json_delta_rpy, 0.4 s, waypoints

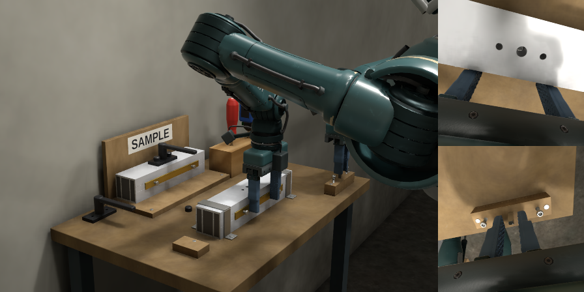R 329 -253 53, 0 0 -100, 1 -100 0, 20. L 396 -2 37, 0 0 -100, 0 -100 0, 76. Base. Camera -158 971 497, 54 -79 -29, -82 -57 0

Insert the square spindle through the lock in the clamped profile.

{"right": {"grip": 0.01}, "left": {"position": {"x": 1.5, "y": 0.3, "z": -0.2}, "rotation": {"roll": 0.0, "pitch": -0.2, "yaw": -0.1}}, "base": {"forward": -0.1, "left": 0.0, "turn_left": 0.0}}
